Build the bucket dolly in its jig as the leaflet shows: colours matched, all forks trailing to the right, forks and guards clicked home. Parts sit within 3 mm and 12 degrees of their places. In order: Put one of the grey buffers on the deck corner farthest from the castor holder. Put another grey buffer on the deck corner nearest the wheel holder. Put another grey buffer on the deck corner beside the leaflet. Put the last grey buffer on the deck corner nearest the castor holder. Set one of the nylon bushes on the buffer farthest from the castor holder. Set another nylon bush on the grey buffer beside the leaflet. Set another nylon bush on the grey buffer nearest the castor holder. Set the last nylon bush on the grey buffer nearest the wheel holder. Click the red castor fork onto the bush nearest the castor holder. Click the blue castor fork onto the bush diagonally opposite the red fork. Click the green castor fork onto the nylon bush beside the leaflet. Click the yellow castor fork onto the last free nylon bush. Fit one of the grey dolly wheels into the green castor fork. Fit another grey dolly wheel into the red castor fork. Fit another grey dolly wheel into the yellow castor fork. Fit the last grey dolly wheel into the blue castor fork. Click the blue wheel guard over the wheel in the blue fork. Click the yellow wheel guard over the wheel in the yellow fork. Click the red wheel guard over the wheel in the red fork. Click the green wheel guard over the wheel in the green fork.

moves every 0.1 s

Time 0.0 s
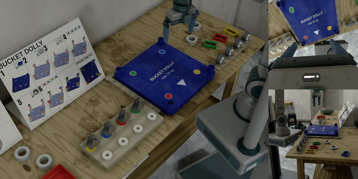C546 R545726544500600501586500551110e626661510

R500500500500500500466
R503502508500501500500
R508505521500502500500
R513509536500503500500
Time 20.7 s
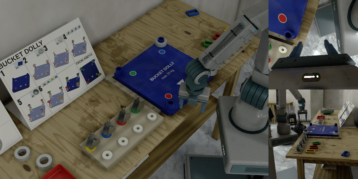C546 R558775488503599513597500476073e620661504

B500500591
B500500589
B499500587
B499500584
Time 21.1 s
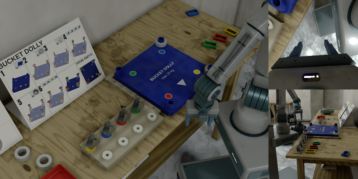C546 R562775469500599514600500501073e619661500

B499500581
B500500577
B500500572
B500500567
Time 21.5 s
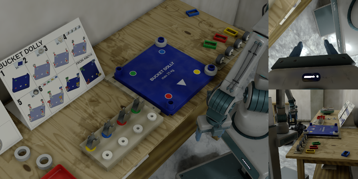C546 R570775454497599513597500522073e619661496

B500500562
R500500501 B500500557
B500500551
B500500545
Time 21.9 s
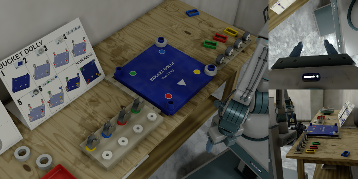C546 R578775444495599513593500538073e619661494

B500500539
B500500533
B500500526
B500500520
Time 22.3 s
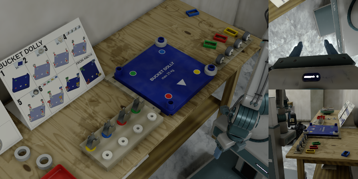C546 R583775438494599512589500547073e619661492

R499500500 B500500513
hold
hold
hold
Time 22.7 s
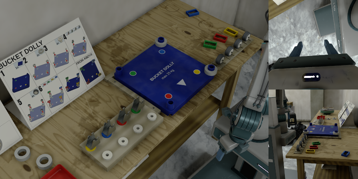C546 R584775437493599512587500549073e619661491

B503500501
B513500504
B528500509
B544501514
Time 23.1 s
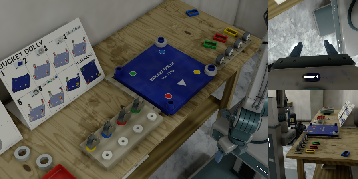C546 R581774434493599512587500549073e616661488

B555501517
B559501518
B556501515
B546501514
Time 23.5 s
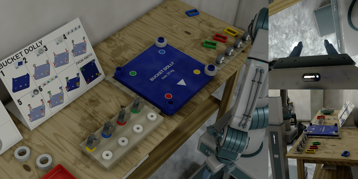C546 R568775415493599512584500554073e600661472

B531500510
B514500504
hold
hold
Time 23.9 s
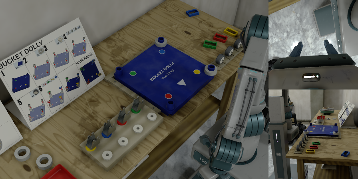C546 R563775409493599512584500555073e594661465

hold
hold
hold
hold
R495492501500499500504
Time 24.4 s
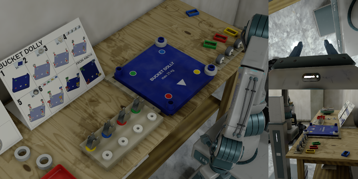C546 R563775409493599511584500555073e594661466

R488485503500498500500
R472484507501494501500
R457489511502491501500
R446493513502490501500
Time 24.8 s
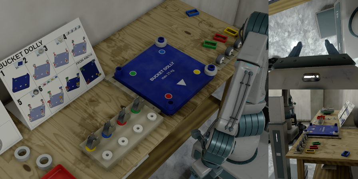C546 R554769411491599512579500561077e594662468

R443495515501490501500
R442497515501491502500
R442498514501492502500
R442499514501492502500
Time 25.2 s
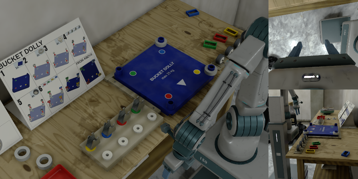C546 R531768418488599512571500570077e594661458

R442499514501493502500
R442500515501493502500
R442500514501493502500
R441501515501493502500e472515457
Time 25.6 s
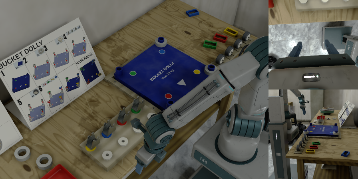C546 R508768423485598512564500577077e588664439

R442502514501493502500
R442503514501493501500
R442503514500493501500
R442503515500493502500
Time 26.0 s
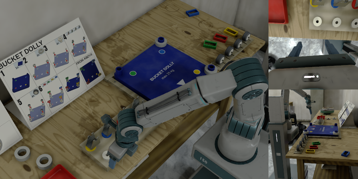C546 R484769429483598512556499583077e573672427

R443504514501493502500
R443504514501493502500
R443505514500493502500
R443506514500493502500
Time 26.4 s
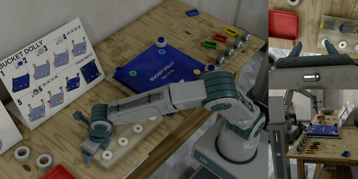C546 R462770435480597511548500588077e555681425

R443508514501493502500
R443510513501492502500
R443511513500492502500
R444513513500491502500
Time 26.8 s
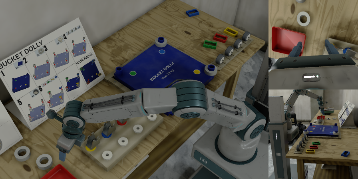C546 R439774441478597510539500592077e537694429

R445516512500490502500
R450522511501490502500
R457526510501491503500
R473525505500494502500
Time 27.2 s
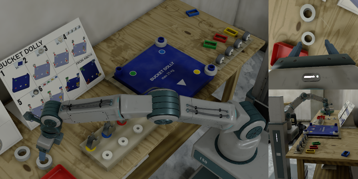C546 R421781446475597508528499596077e521711437

R487519501
R497510499
hold
hold
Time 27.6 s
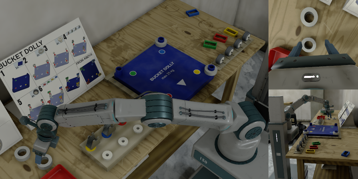C546 R415788447474596506524500597077e518716439

hold
hold
hold
R501498492
R502499485
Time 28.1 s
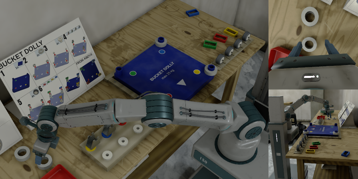C546 R416788445473596506524500597077e518716438

R503508485501499501500
R502519491
R501521497500500500500
R500515499
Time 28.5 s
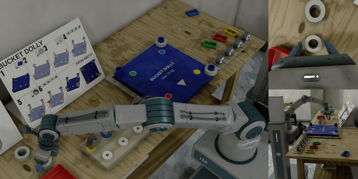C546 R416793441473596507523500597077e518717435

R500507500
R500503500
hold
R500500500500500500467
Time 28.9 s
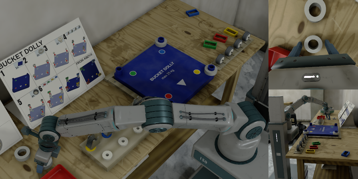C546 R416795441473596507524500597077e518718435

hold
hold
hold
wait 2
R501486502
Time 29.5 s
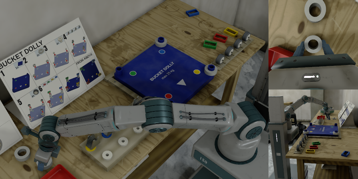C546 R416795441473596507524500597056e518718435

R504473506e507487500
R511464518
R520467531
R525472542
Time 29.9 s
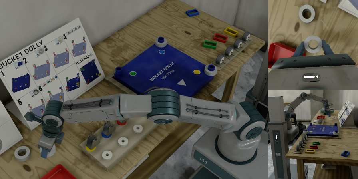C546 R421782450473596507524500597056e522709437

R528478546
R529484547
R529486548
R529488549
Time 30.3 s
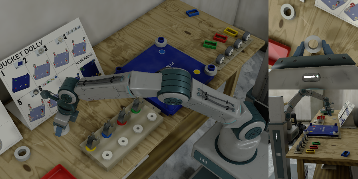C546 R431776466472596507523500597056e530695444

R529490549
R530492549
R530493549
R530494550
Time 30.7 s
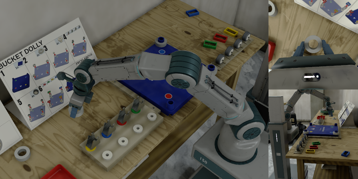C546 R443773486472596507523500597056e537686453

R530495550
R530496549
R530497549e510491519
R530498549
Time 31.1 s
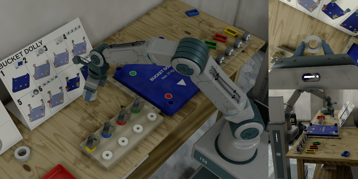C546 R457771508473596507523500597056e542681462

R530498549
R529498549
R530499549
R529501549
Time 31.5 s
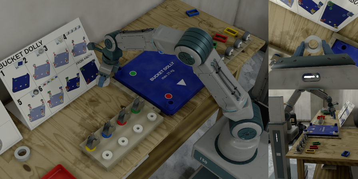C546 R467770526473596507523500597056e546679471

R530502550
R530503550
R529505548
R526507543
